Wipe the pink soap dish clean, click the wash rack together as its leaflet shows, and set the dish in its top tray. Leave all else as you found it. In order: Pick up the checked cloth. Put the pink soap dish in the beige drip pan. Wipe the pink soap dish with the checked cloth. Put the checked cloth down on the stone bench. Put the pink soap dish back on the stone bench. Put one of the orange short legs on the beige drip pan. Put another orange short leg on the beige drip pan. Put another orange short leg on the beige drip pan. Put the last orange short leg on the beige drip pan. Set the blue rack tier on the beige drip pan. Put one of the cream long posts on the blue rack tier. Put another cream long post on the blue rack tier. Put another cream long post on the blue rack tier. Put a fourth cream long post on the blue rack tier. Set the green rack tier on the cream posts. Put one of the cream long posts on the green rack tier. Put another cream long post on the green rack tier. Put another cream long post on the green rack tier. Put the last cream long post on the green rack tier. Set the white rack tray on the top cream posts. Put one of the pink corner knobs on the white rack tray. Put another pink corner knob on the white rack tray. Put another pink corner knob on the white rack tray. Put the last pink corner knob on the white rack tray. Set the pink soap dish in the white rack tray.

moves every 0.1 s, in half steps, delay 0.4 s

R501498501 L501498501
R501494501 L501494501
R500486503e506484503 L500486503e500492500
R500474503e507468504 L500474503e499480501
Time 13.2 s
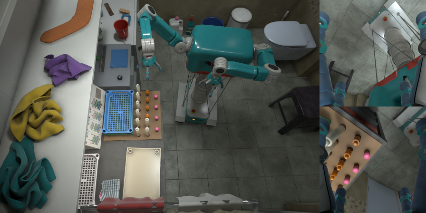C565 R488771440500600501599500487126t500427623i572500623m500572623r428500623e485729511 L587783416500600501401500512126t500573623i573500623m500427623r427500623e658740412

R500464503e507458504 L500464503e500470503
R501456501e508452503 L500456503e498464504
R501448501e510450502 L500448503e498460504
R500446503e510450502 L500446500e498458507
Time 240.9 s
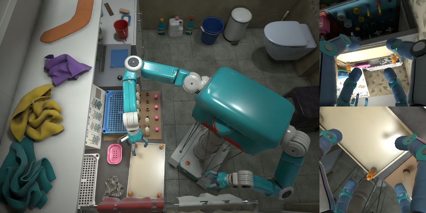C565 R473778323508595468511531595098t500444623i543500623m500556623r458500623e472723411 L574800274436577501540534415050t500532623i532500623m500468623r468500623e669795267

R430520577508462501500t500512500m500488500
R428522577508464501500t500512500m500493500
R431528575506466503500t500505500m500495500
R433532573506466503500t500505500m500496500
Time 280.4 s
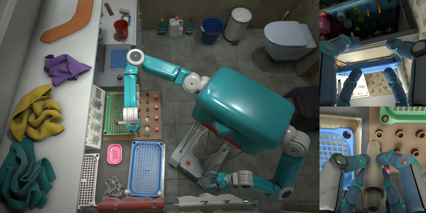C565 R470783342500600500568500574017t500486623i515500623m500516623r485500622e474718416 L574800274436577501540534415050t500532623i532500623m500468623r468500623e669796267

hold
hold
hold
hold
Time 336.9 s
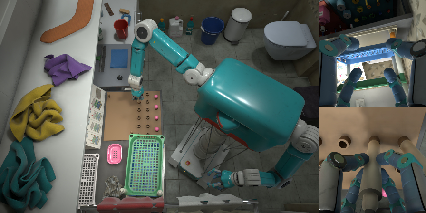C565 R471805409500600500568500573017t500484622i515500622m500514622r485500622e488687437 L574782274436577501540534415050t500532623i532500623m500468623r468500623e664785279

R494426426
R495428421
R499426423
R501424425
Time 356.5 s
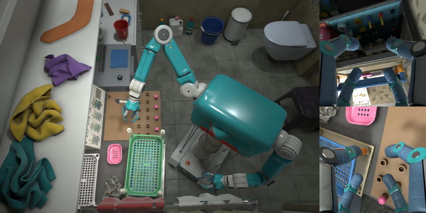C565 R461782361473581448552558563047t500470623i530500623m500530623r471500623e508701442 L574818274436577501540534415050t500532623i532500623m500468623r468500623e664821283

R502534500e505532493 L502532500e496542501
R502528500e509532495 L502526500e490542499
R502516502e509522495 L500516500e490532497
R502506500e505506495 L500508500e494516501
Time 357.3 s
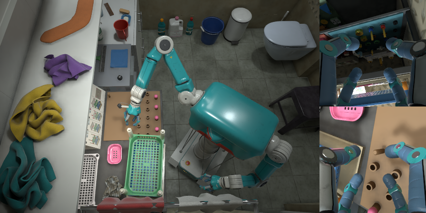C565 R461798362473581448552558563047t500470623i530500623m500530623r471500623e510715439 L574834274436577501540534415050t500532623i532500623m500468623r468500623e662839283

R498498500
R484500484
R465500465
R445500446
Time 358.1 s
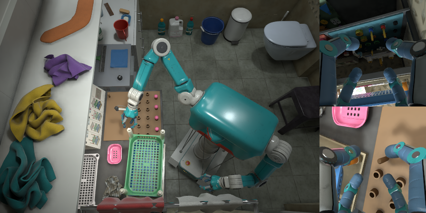C565 R456798356473581448552558563047t500470623i530500623m500530623r471500623e506716436 L574834274436577501540534415050t500532623i532500623m500468623r468500623e662840284

R434504424
R441510419498502502500
R450514412
R459518407500502500500
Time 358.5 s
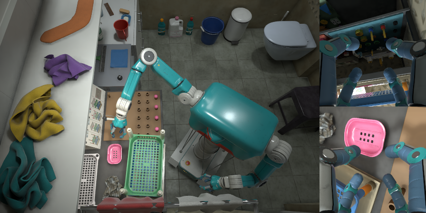C565 R440799340473581447551558563047t500470623i530500623m500530623r471500623e488731431 L574834274436577501540534415050t500532623i532500623m500468623r468500623e662840284

R463520406
R467520406
R467520406
R467522406
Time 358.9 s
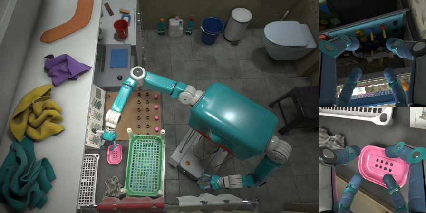C565 R427802322473580447552559562047t500470623i530500623m500530623r471500623e473759418 L574834274436577501540534415050t500532623i532500623m500468623r468500623e662840284

R467522408
R471518421
R479512438
R489506466500500502500
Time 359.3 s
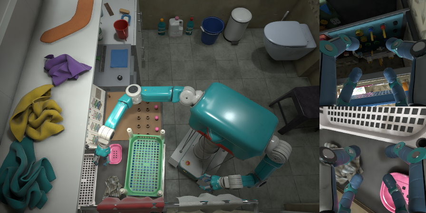C565 R419808301473581447552558562047t500470623i530500623m500530623r471500623e468772395 L574834274436577501540534415050t500532623i532500623m500468623r468500623e662840284

hold
hold
R499496504
R500498502t500503500i498500500m500499501r501500501
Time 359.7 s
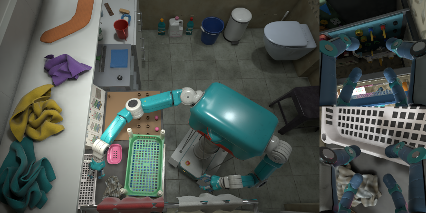C565 R414812286473581448552558562047t500470623i530500623m500530623r471500623e470775373 L574834274436577501540534415050t500532623i532500623m500468623r468500623e662840284

R493510503t500506500i495500500m500496501r504500501
R489526508500498498500
R491542507t500506500i495500500m500495500r506500500
R498550502t500506500i495500500m500494500r506500500
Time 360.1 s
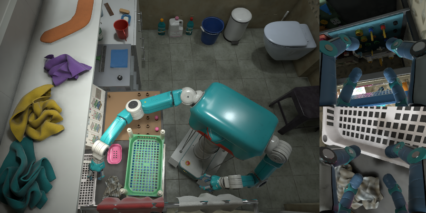C565 R413812285472580448552559562047t500470623i530500623m500530623r471500623e470774371 L574834274436577501540534415050t500532623i532500623m500468623r468500623e662840284

R500542500t500506500i495500500m500494500r506500500
R498522502t500506500i495500500m500494500r506500500
R498508502t500506500i495500500m500494500r506500500
Rt500506500i495500500m500494500r506500500
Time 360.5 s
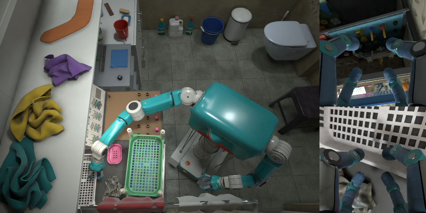C565 R411819286473581448552558563035t500477623i525500623m500526623r475500624e471777370 L574834274436577501540534415050t500532623i532500623m500468623r468500623e662840284

R498496500t500506500i495500500m500494500r506500500
Rt500506500i495500500m500494500r507500500
Rt500506500i495500500m500494500r507500500
Ri495500500m500493500r502500499
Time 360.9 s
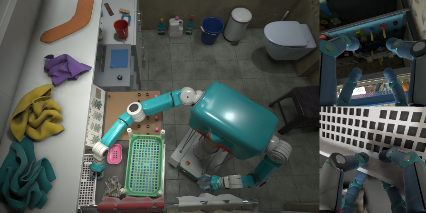C565 R411825286473581448552558563021t500485624i519500623m500519624r482500624e472780369 L574834274436577501540534415050t500532623i532500623m500468623r468500623e662840284

Rt500500499i494500500m500498499
Ri494500499
Ri494500500
Rt500505498i495500498m500492497r507500497
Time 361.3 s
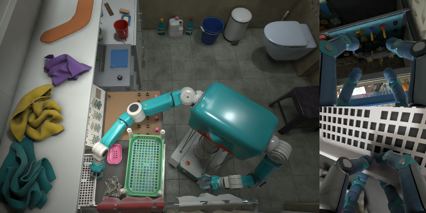C565 R411824286473581447552558563010t500490624i515500623m500514624r487500625e472780369 L574834274436577501540534415050t500532623i532500623m500468623r468500623e662840284

Rt500519489i477500483m500474483r526500483
Rt500529478i464500465m500461465r539500466
Rt500532471i461500455m500458455r541500456
Rt500531472i462500456m500459456r540500457
Rt500530473i462500457r540500458
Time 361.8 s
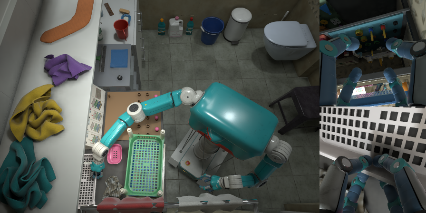C565 R411824286473581448552558563009t500490624i509500624m500513624r487500624e472780369 L574834274436577501540534415050t500532623i532500623m500468623r468500623e662840284

hold
R500494500
hold
hold
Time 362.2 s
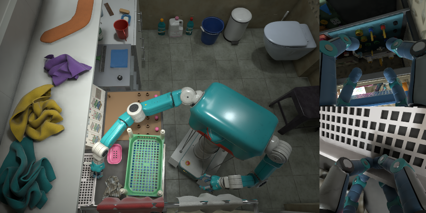C565 R411825286473581448552558563003t500493622i507500622m500510623r490500622e472780369 L574834274436577501540534415050t500532623i532500623m500468623r468500623e662840284

hold
R502480502
R502462502
R502450502
R502448500
R500464502
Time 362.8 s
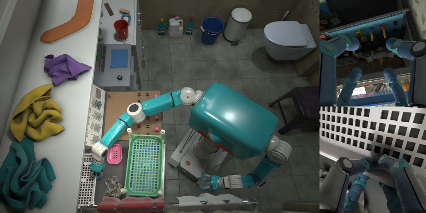C565 R411824286473581448552558563003t500493622i507500622m500510623r490500622e472779369 L574834274436577501540534415050t500532623i532500623m500468623r468500623e662840284

hold
R502496500498500502500
R502496500
hold
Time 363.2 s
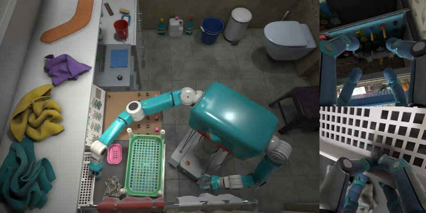C565 R411815286473581448552558563003t500493622i507500622m500510623r490500622e471775369 L574834274436577501540534415050t500532623i532500623m500468623r468500623e662840284

E500497
E504481
E513452
E523418
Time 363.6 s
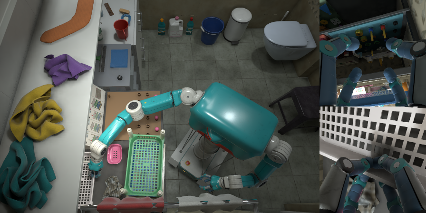C565 R411814286473580447552559562003t500493622i507500622m500510623r490500622e470775370 L574834274436577501540534415050t500532623i532500623m500468623r468500623e662840284

E531392
E535380
E533385
E526408
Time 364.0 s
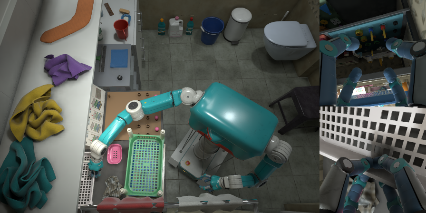C565 R411814286473580447552559562003t500493622i507500622m500510623r490500622e470775370 L574834274436577501540534415050t500532623i532500623m500468623r468500623e662840284

E516443
hold
hold
hold
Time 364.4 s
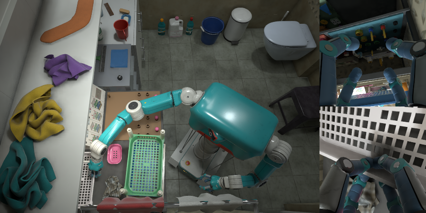C565 R411814286473580447552559562003t500493622i507500622m500510623r490500622e470775370 L574834274436577501540534415050t500532623i532500623m500468623r468500623e662840284

hold
Rt500529473i463500457
Rt500529474
R502490501i462500457
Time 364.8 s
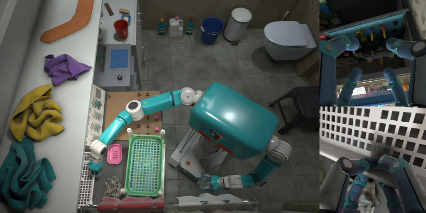C565 R411814286473580447552559562003t500493622i507500622m500510623r490500622e470775370 L574834274436577501540534415050t500532623i532500623m500468623r468500623e662840284

R508468501
R516442504
R521424506
R526416505
R526412505
R526412503
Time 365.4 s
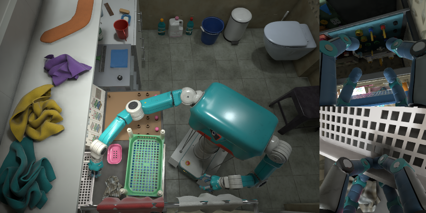C565 R411812286473580447552559562003t500493622i507500622m500510623r490500622e470774371 L574834274436577501540534415050t500532623i532500623m500468623r468500623e662840284

R526412503
R526410505
R528412506
R528414506
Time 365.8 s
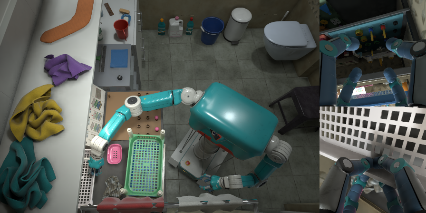C565 R416795287473580447552559562003t500493622i507500622m500510623r490500622e469767374 L574834274436577501540534415050t500532623i532500623m500468623r468500623e662840284

R529416515
R529422526
R529440549
R527462570
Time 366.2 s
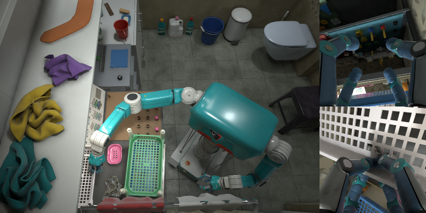C565 R422776287473580447552559562003t500493622i507500622m500510623r490500622e469758374 L574834274436577501540534415050t500532623i532500623m500468623r468500623e662840284

R525482582502502501500
R524492586
R524496586
R524498586
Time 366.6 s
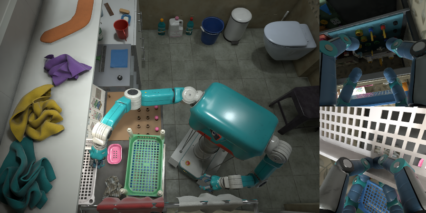C565 R428761292473580447552559562003t500493622i507500622m500510623r490500622e469751379 L574834274436577501540534415050t500532623i532500623m500468623r468500623e662840284

R524496586
R526492584
R530482580t500529475i462501456r540501458
R536468571501502498500
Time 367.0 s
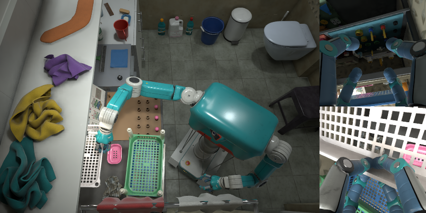C565 R433758311472581448552558562003t500493622i507500622m500510623r490500622e469750398 L574834274436577501540534415050t500532623i532500623m500468623r468500623e662840284

R541448551
R545434534
R545426523500502500500
R547424517
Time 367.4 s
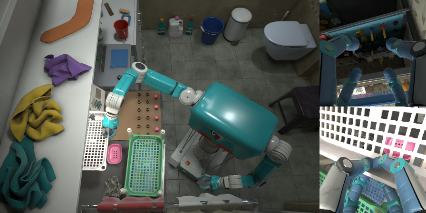C565 R439757329473581448553558562003t500493622i507500622m500510623r490500622e476744418 L574834274436577501540534415050t500532623i532500623m500468623r468500623e662840284

R550428508
R556434498502502501500
R565448481503502499500
R570458466e481486437
